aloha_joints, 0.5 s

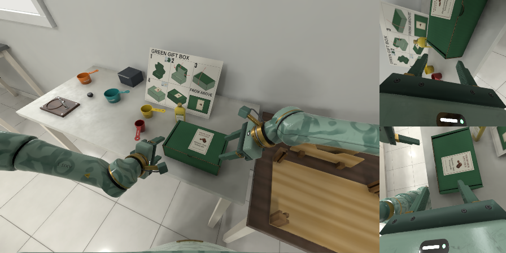R joints 73 58 -91 124 84 -51 12, 401 -123 1042, 24 57 -79, 93 -36 2, 70. L joints 78 42 -122 126 11 -75 35, 431 114 987, 77 -31 -56, -52 21 -83, 70. Torso joints 441. Base. Head 0 49. Camera 114 0 1475, 66 0 -75, 0 -100 0
[1.357, 0.739, -2.135, 2.206, 0.189, -1.316, 0.603, 0.64, 1.282, 1.017, -1.582, 2.172, 1.474, -0.890, 0.212, 0.64, 0.441, 0.000, 0.000, 0.000, 0.002, 0.850]

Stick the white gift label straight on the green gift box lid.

[1.470, 0.857, -2.171, 2.250, 0.187, -1.192, 0.539, 0.64, 1.315, 1.151, -1.570, 2.242, 1.579, -0.896, 0.119, 0.64, 0.440, 0.000, 0.000, 0.000, 0.001, 0.850]
